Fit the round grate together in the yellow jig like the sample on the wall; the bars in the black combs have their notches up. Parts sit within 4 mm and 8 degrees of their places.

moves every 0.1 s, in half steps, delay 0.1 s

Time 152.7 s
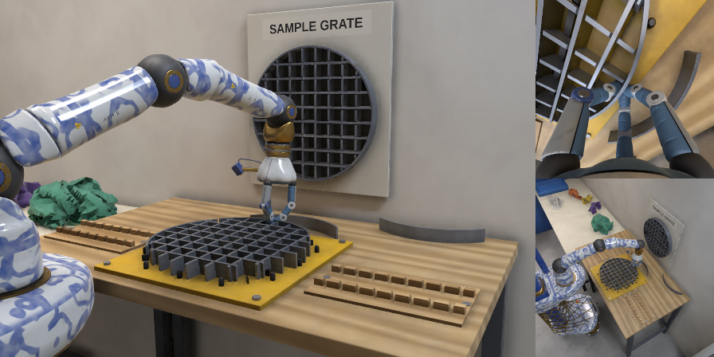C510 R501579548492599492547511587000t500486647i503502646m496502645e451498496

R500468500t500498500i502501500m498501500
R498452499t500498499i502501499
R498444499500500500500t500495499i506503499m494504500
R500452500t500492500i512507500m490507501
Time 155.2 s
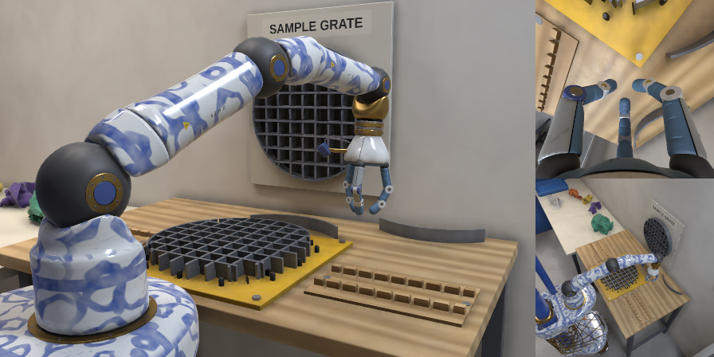C510 R550565519492599493546510588027t500478646i518511647m482511647e499494465

B500466501
B500476501
B499484501
hold
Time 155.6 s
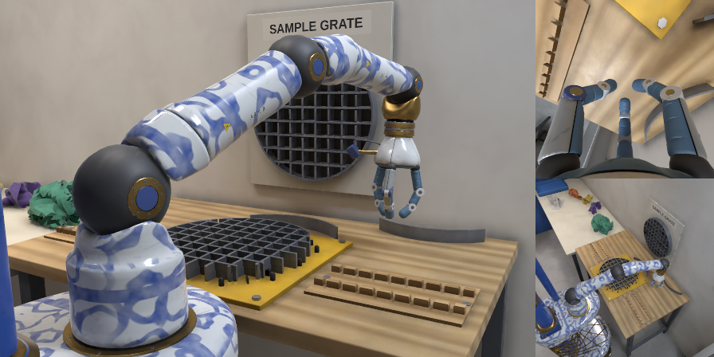C510 R562565512492599493546510588027t500478646i518511647m482511647e511494457

hold
hold
hold
hold
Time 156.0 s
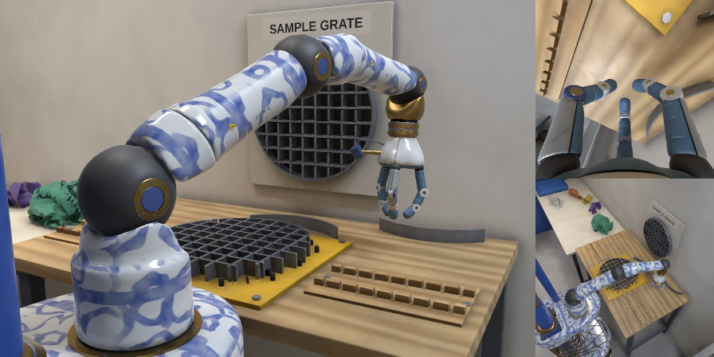C510 R563565511492599493546510588027t500478646i518511647m482511647e513494456

hold
R487500516503500499500t500499500i501501500m499500500
R471500532505502496500
R449500556508502493500
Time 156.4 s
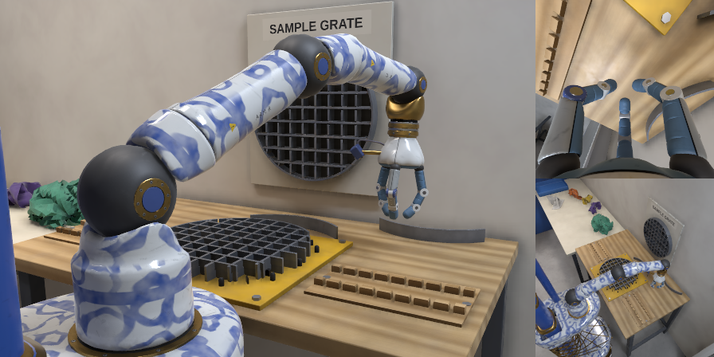C510 R563565512492599493546509588027t500478646i518511647m482511647e512494457

R431500576511502492500
R422502588511502492500
R418502592512504491500
R417502594514504492500
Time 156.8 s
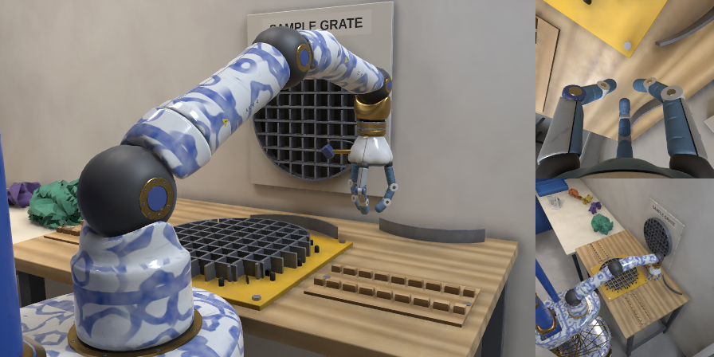C510 R549566527498600500548501588029t500478646i519512647m481511647e504491461

R417500594514502492500
R418502592514502492500
R417504594514502492500
R422508588514504492500
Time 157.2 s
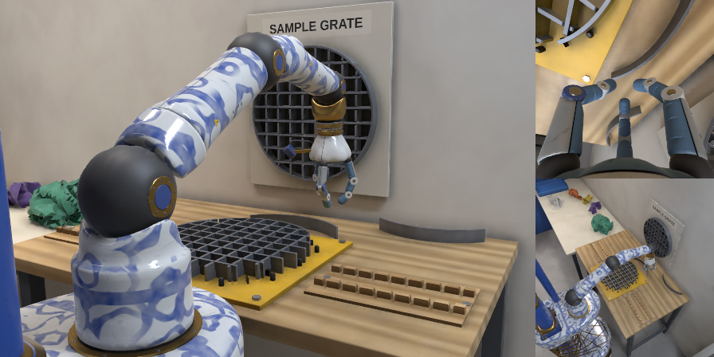C510 R532566547504600509549490586029t500478646i519512647m481511647e494492469

R434514578513502493500
R459526555509502496500
R484534530505500498500
R499524511
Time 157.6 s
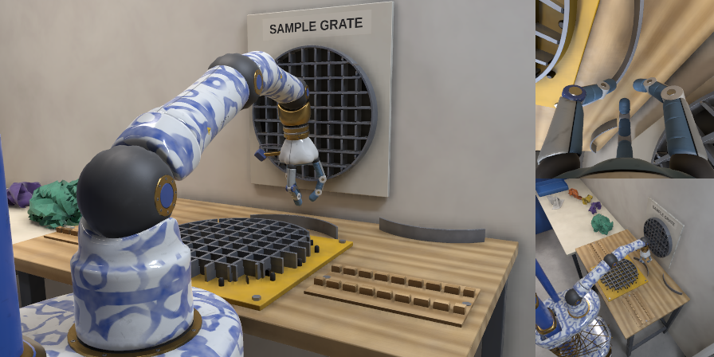C510 R518569563509598516551482584029t500478646i519512647m481511647e486501476

hold
hold
hold
hold
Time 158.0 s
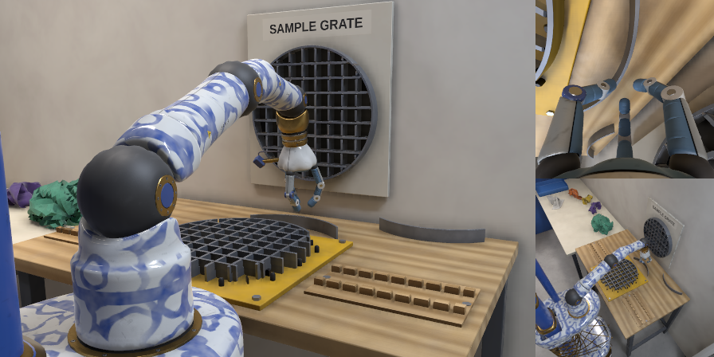C510 R518572564509598517550481584029t500478646i519512647m481511647e486503477

hold
hold
R503500499
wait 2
R500498500
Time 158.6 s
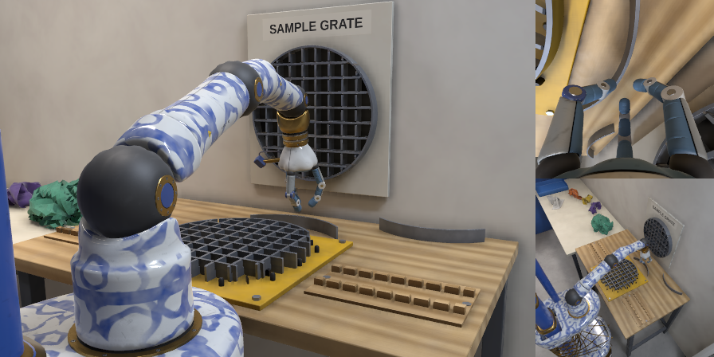C510 R519572564509598517550481584029t500478646i519512647m481511647e486503477

hold
R500506500t500505500i495497500m505497500
R498516499
R496528498t500505500i495497500
R497536496t500505500i495497500m505497500
R498536499t500505500i495497500m505497500
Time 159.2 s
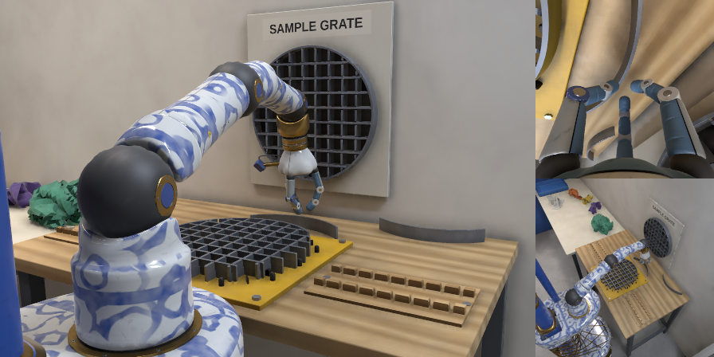C510 R518576564509598517550481584019t500482646i515509647m485508647e486503477

R500532500t500505500i495497500m505497500
R500520500t500505500i495497499m505497499
Rt500499500i495497499m505497499
R500502500t500499500i495497500m501500500
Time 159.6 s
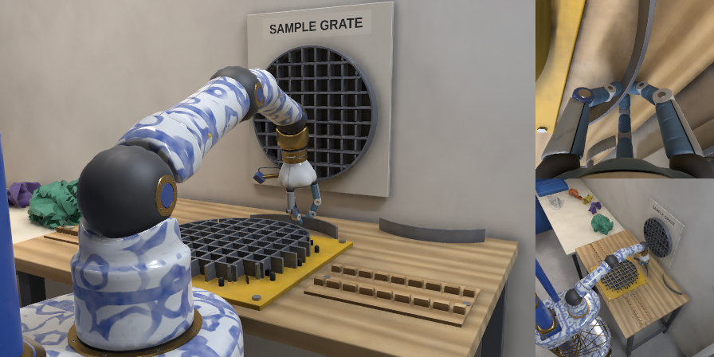C510 R518582564509598517550481584008t500487647i510506647m490506647e486505478

Rt500505498i495497497m505497497
Rt500513494i489492492m512492492
Rt500519490i482488485m520487485
Rt500519489i481487484m520487484
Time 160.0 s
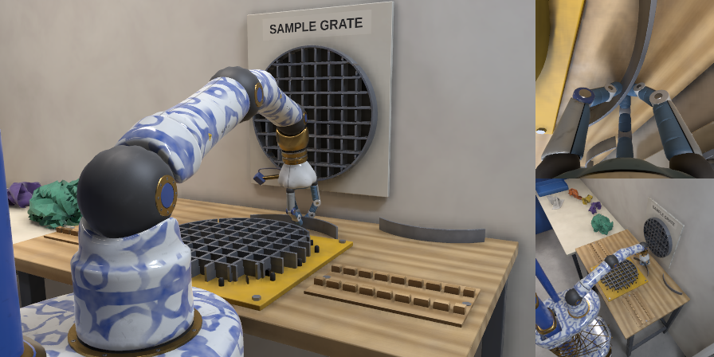C510 R518583564509598517550481584003t500488647i506505646m493505646e486505478

Ri482487485m519487485
Rt500518490i486487488m516487487
Ri487487489m518488486
hold
hold
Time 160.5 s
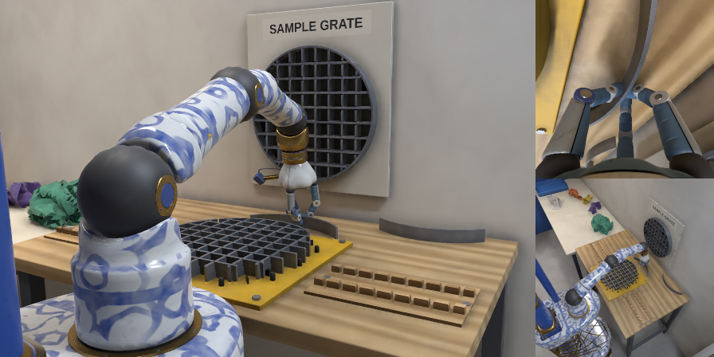C510 R518583564509598517550481584000t500489646i503505644m496505645e486505478

R500494500
R503482499i487486489
R503460499
R500434500
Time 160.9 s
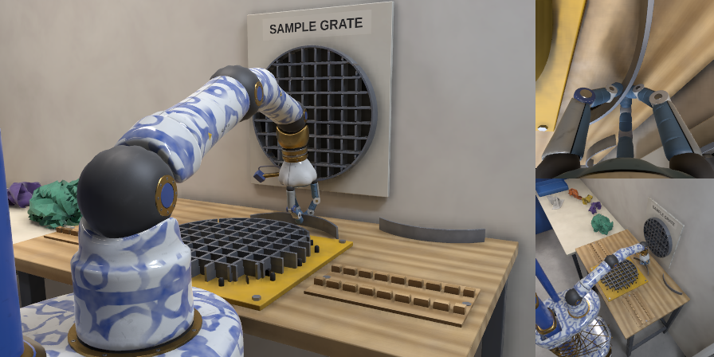C510 R518580564509598517550481584000t500489646i503504644m496504645e486504478

R499422493500506500500i483489487
R500428479500512504500
R500448454500526509500
R499470422500544513500
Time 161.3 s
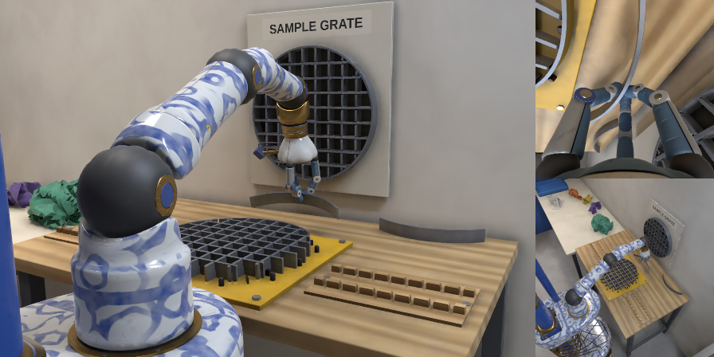C510 R518566561509598517556481581000t500488647i503504644m496504645e485498475

R498486396500558516500
R497494384499566518500
R497498380496570520500
R497500380494570519500
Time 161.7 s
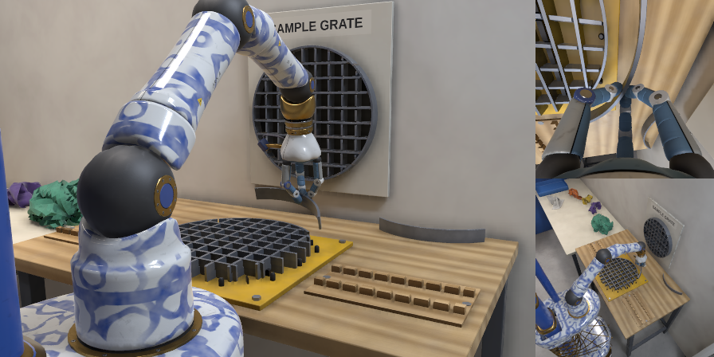C510 R518564540504599515586489549000t500488647i503504644m496504645e483477462

R497500380492570519500
R497498380492570519500
R497498380492570519500
R499500381490570518500
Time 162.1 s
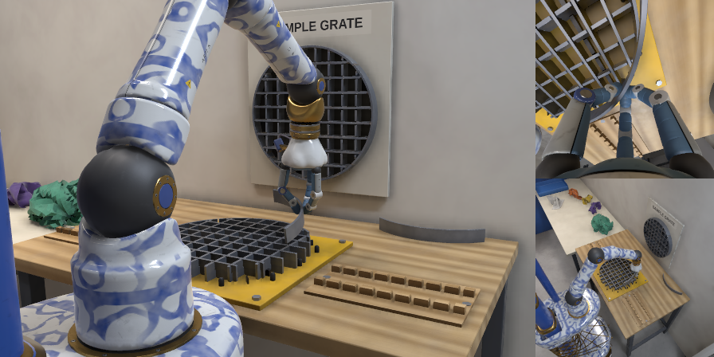C510 R517564514497599511600503500000t500488647i503504644m496504645e480464449

R499502390490566515500
R499506402489558512500
R499516427491544509500
R500526459494524506500
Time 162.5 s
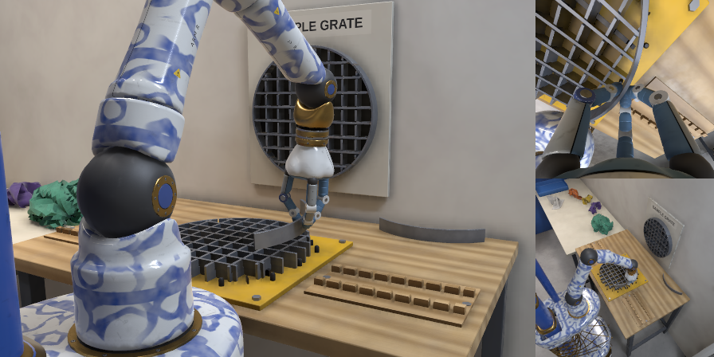C510 R516565492492599507589511456000t500488647i503504644m496504645e477456438

R500524484496510503500
R500512496
hold
hold
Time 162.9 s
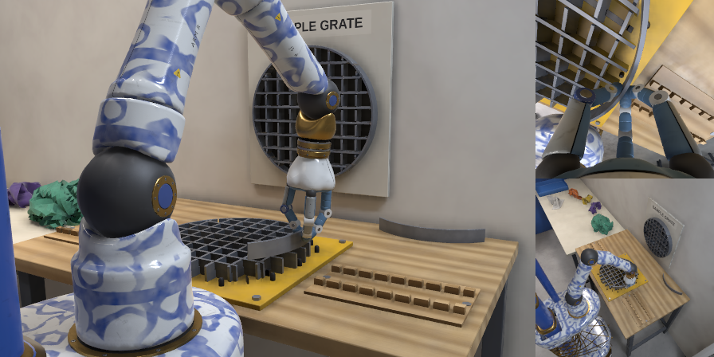C510 R516570488491599506585511449000t500488647i503504644m496504645e478457438

R503510499499500502500
R501522498497500501500
R500528500
R500526500
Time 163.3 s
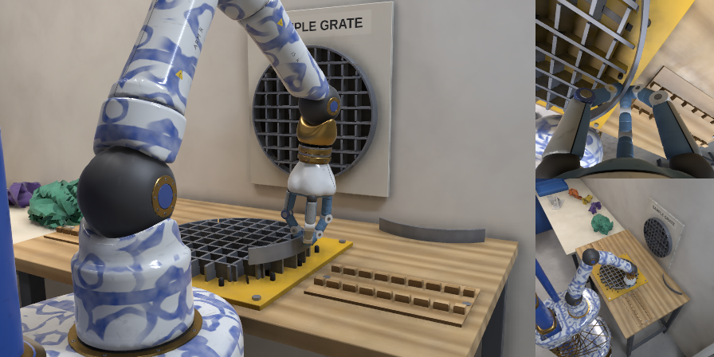C510 R516573488490599505585511449000t500488647i503504644m496504645e479458439

R501526498
R500522500
R498514499
hold
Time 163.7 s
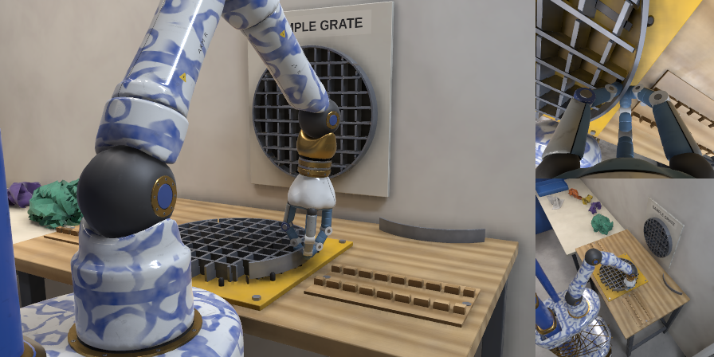C510 R516579488490599505585510449000t500488647i503504644m496504645e481460443

hold
hold
Rt500514492i487491490m514491489
R502494501t500505498i495497497m505497497
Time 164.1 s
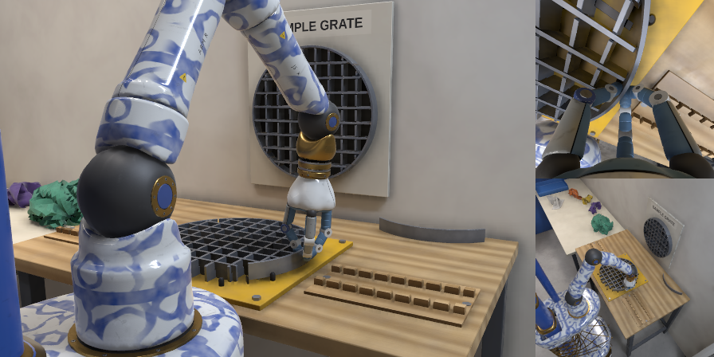C510 R516579488491599505585510449000t500488647i503504644m496504645e481460443

R502478501t500499500i501500500m499500500
R505460503503504499500t500499500i501501500m499501500
R527448517504518497500t500499499i501502500m499501500
R554452534504536497500t500497499i505503500m496503500
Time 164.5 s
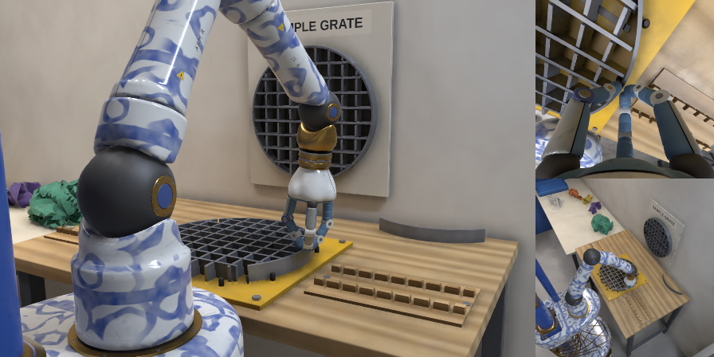C510 R517573489491599506584511447003t500487647i505504645m493505646e479459441

R578472549505552496500t500491500i511506501m490506500
R589492558506560497500t500491500i513506502m489506501
R594502561509562496500m490505501
R596504562511562497500
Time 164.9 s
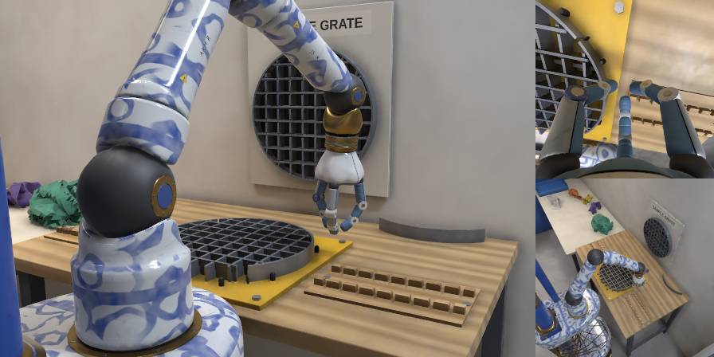C510 R534568500497599512558511419023t500478647i515510646m484510646e482462445

R594502561513562498500i503501500
R596502562514564499500
R597502560514564499500
R597504560515562501500
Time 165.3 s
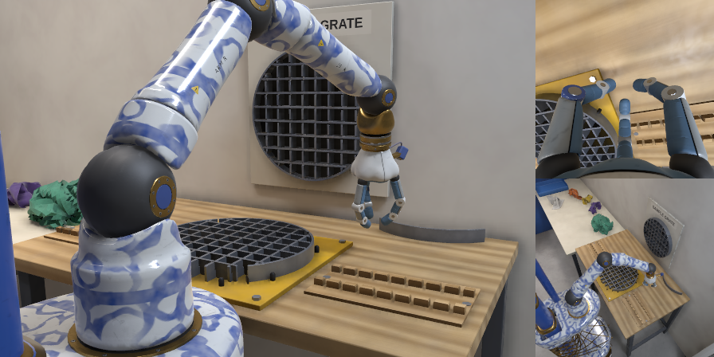C510 R555569513504598519516518403030t500477647i519511646m480512647e490473455

R596504562519562503500
R596504562520560502500
R589510558519556503500
R578518554517548502500
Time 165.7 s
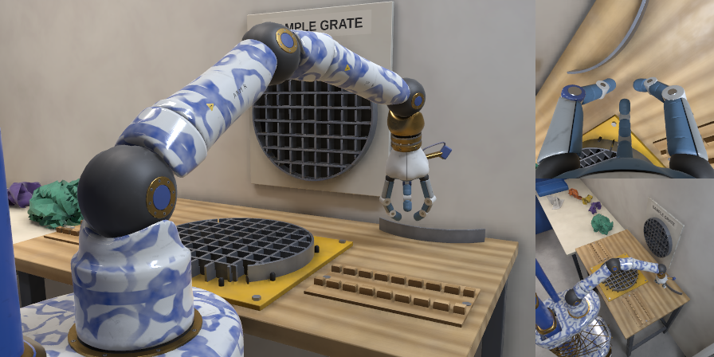C510 R575569526512596526473529408030t500477647i520511646m480512647e501489462

R553528540512530502500
R528532524507514499500
R512522511
hold
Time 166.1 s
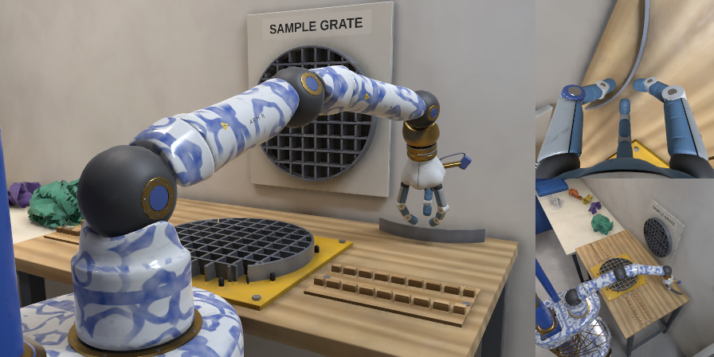C510 R584575533515594530456533417030t500477647i520511646m480512647e511506464

hold
hold
R500500500
Re492510511
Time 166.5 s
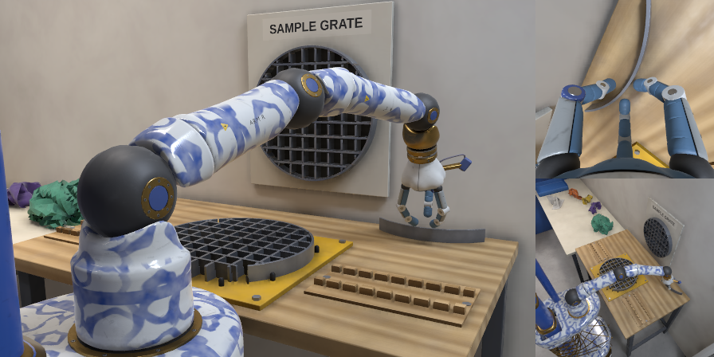C510 R584575533516594530456534417030t500477647i520511646m480512647e511507464

Re488516518
Re484520521
Re488520518
Re489522517
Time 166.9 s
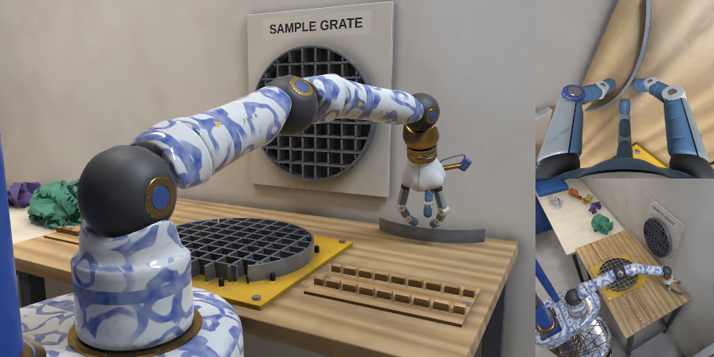C510 R584575533516594530456534417030t500477647i520511646m480512647e508509467

R503498499502500501500e491526513
Re492528511
R500504500t500504500i497498500m503498500e490524510
R496520498t500505500m504498500
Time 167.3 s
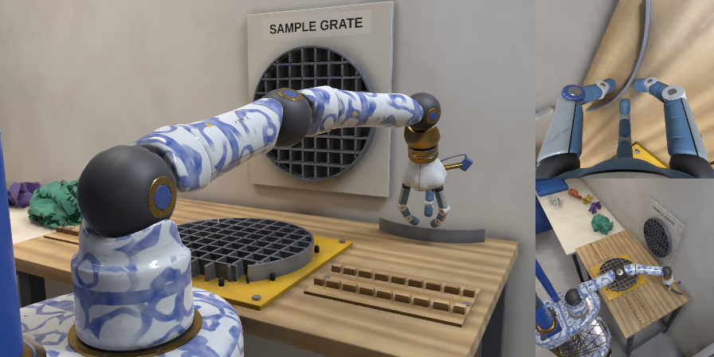C510 R585575533515594531456534417030t500477647i520511646m480512647e506514470

R496536498t500505500i496498500m504498500
R499542497t500505500i496498500m504497500
R500534500t500505500i496498500m504497500
R500518500t500505500i496498500m504497500
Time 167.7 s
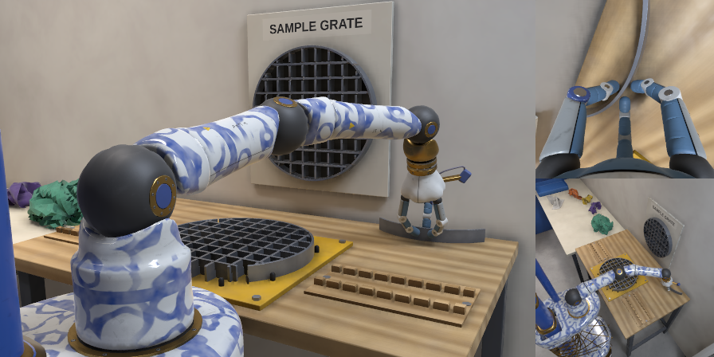C510 R584582533515594531456534417019t500483647i515509646m484509647e505518472

R500506500501500498500t500505500i496498500m505498500
Rt500505500i496498500m505498500
Rt500500499i496498500m505498500
Rt500499499i496497500m501499499
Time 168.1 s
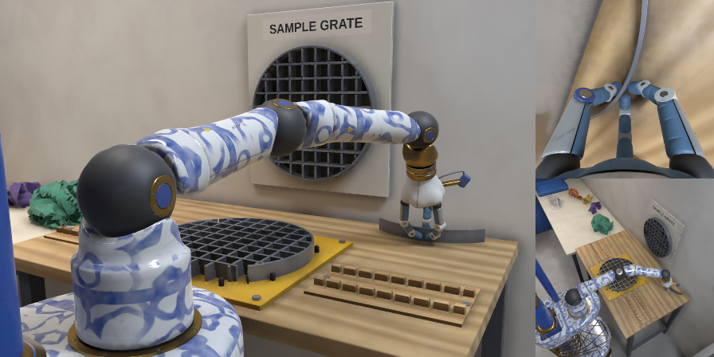C510 R584584533516594531456535417010t500487647i511507647m489507647e504519473

Rt500504498i499498499m502498498
Rt500512495i491494494m510493493
Rt500518491i484490488m518489488
Rt500520489i481487485m520486485
Ri482487486m518487486
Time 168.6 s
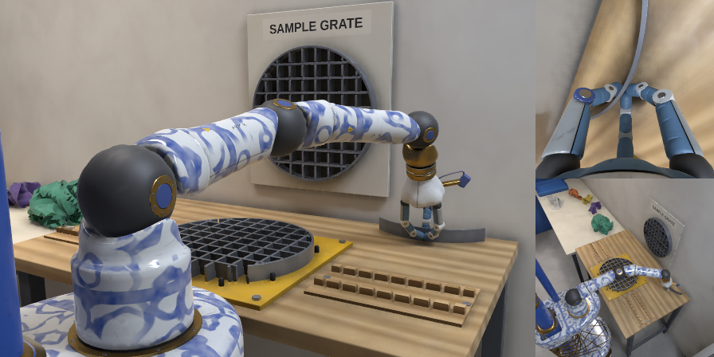C510 R584584533516594531456535417003t500489646i507506645m494506645e504519473

Rt500517491
Ri483488487
hold
R500492500
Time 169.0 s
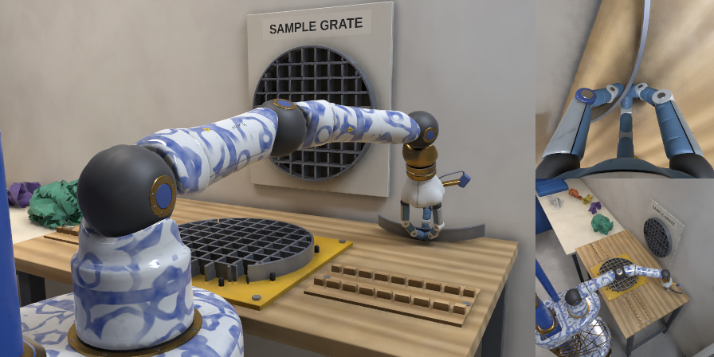C510 R584584533516594531456535417001t500490646i506506644m495506644e504519473

R500472500
R500444500
R499408497
R484398491499500502500
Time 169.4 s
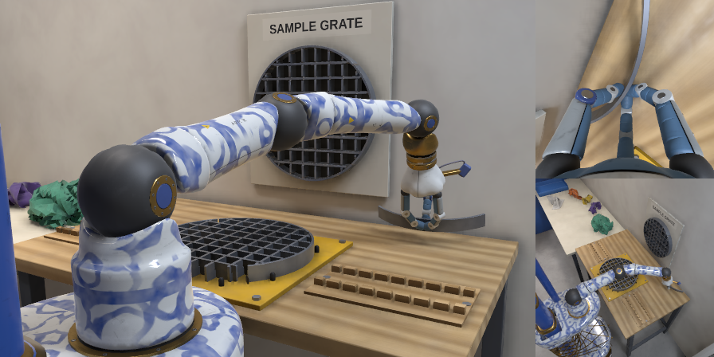C510 R584576533516594531456535417002t500491646i506506644m495506644e504516472

R448422474497502501500e432438524
R413460459496502503500
R388482450494500503500
R380496444493500505500
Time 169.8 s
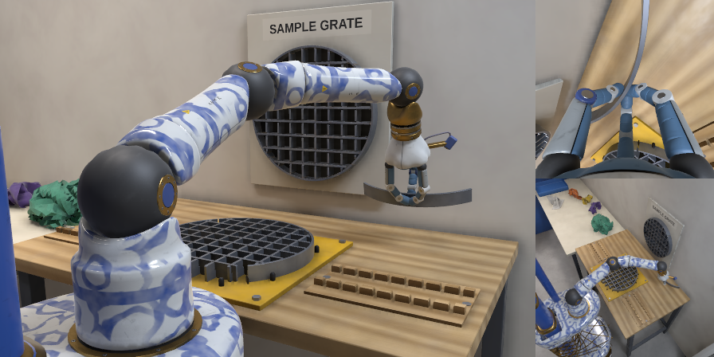C510 R572563527515594530455533417001t500491646i506506644m495506644e491503475

R379502443493502505500e371452507
R379502443493502505500e378462497
R379502443491502504500
R379502443491500504500
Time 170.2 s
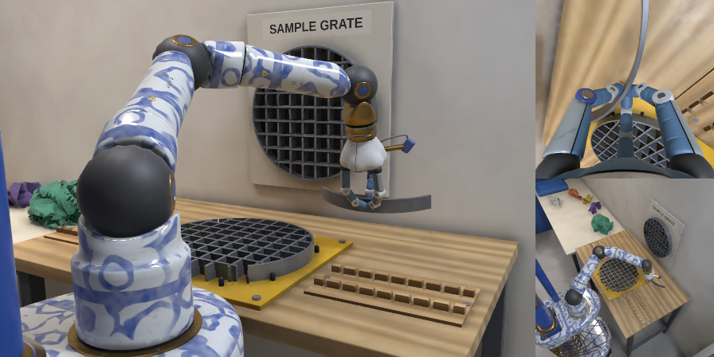C510 R546563515513596526453529417001t500491646i506506644m495506644e464492477

R379502443491500504500e392468468
R380502441493502505500e393476462
R379502443493502505500
R379502443491500504500
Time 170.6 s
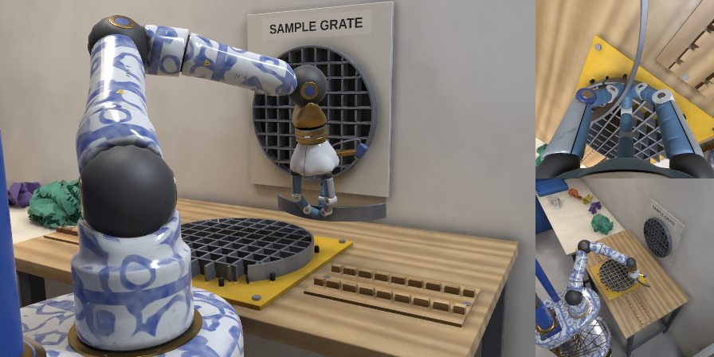C510 R521563503511597522452525416001t500491646i506506644m495506644e440485470

R379502443491500504500
R379502443493502505500e398496433
R380502441493502505500
R380502444493502505500
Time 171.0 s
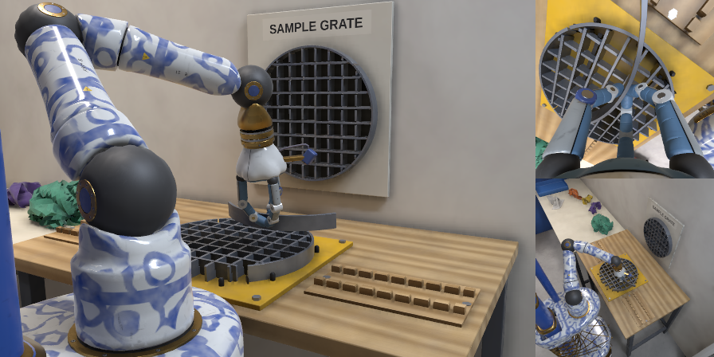C510 R495564491509598518451520415001t500491646i506506644m495506644e418481457

R380502444491500504500
R383502443491500504500e405538407
R387506445493502505500e413548405
R399510451494502503500
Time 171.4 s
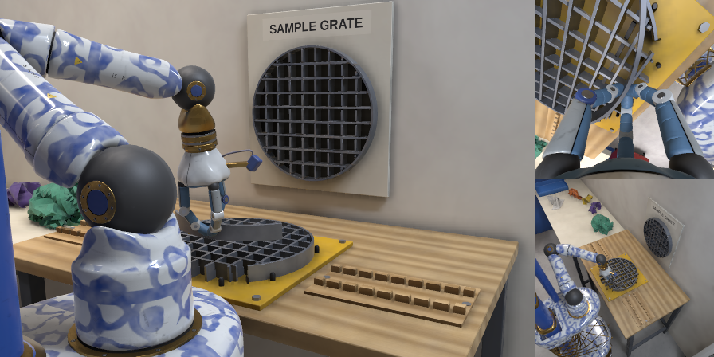C510 R470564479507599513450515415001t500490646i506506644m495506644e397485437

R431520467
R464530483e474536477
R489524496e486528504
R498508499499500502500
